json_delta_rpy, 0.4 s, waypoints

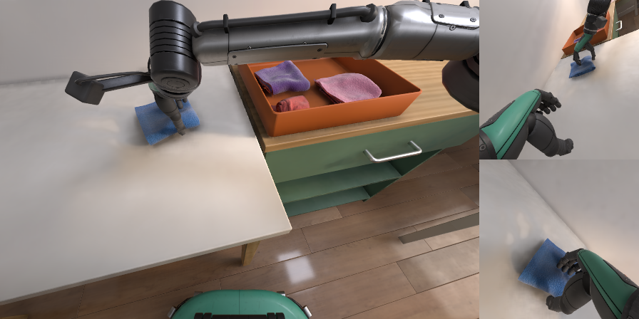R 552 148 827, 11 5 -99, 84 53 12, 58, tips 15 11 124, 21 84 125, 4 84 125, -13 84 122, -27 85 109. L 415 470 931, 12 -9 -99, -82 55 -15, 66, tips 15 -6 124, 21 -88 125, 4 -88 125, -12 -88 121, -27 -88 110. Base. Head 0 32. Camera 245 0 1087, 59 0 -80, 0 -100 0

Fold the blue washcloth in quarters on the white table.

{"right": {"position": {"x": 10.0, "y": 6.0, "z": 20.0}, "rotation": {"roll": -0.5, "pitch": 0.6, "yaw": 0.0}, "grip": 0.59, "thumb": {"thumb_x": 0.5, "thumb_y": 0.0, "thumb_z": 0.5}, "index": {"index_x": 0.0, "index_y": -2.1, "index_z": 0.0}, "middle": {"middle_x": 0.0, "middle_y": -1.0, "middle_z": 0.0}, "ring": {"ring_x": 0.0, "ring_y": -0.4, "ring_z": 0.1}, "little": {"little_x": 0.3, "little_y": -0.3, "little_z": -0.1}}, "left": {"position": {"x": 0.1, "y": -0.4, "z": -0.4}, "rotation": {"roll": 0.0, "pitch": 0.0, "yaw": -0.6}, "thumb": {"thumb_x": 0.0, "thumb_y": -0.3, "thumb_z": 0.0}, "index": {"index_x": -0.1, "index_y": -0.1, "index_z": -0.4}, "middle": {"middle_x": -0.4, "middle_y": 0.1, "middle_z": -0.2}, "little": {"little_x": -0.9, "little_y": -1.4, "little_z": 0.3}}, "base": {"forward": -0.1, "left": 0.0, "turn_left": 0.0}, "head": {"pan": 0.5, "tilt": -0.1}}
